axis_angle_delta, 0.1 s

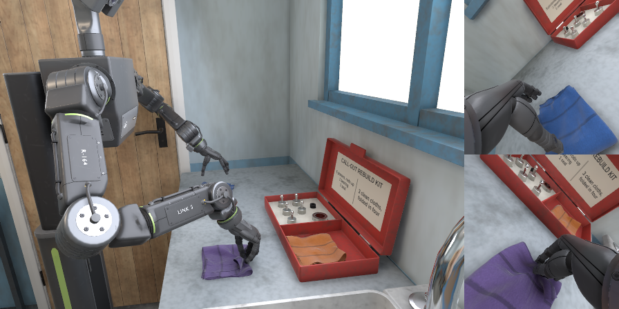R 425 -217 19, -14 -1 -99, 99 8 -14, 0, tips 14 35 105, 18 46 107, 1 43 107, -11 39 102, -23 39 92. L 369 277 82, 0 0 -100, -100 -1 0, 81, tips 12 11 103, 18 -89 104, 3 -89 105, -11 -90 102, -23 -87 86. Base. Camera 348 -926 514, 8 96 -28, 99 -9 -5

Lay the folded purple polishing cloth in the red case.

right position: 0.9 0.0 0.6; rotation: -0.12 0.96 -0.25 2.0; thumb: 0.3 3.0 -1.5; index: -0.2 -2.1 -0.9; middle: 0.3 -1.0 -0.5; ring: 0.0 0.0 0.0; little: 0.0 0.1 0.0
left position: 0.0 0.0 0.0; thumb: 0.0 0.0 0.0; index: 0.0 0.0 0.0; middle: 0.0 0.0 0.0; ring: 0.0 0.0 0.0; little: 0.0 -0.1 0.0
base: 0.0 0.0 0.0
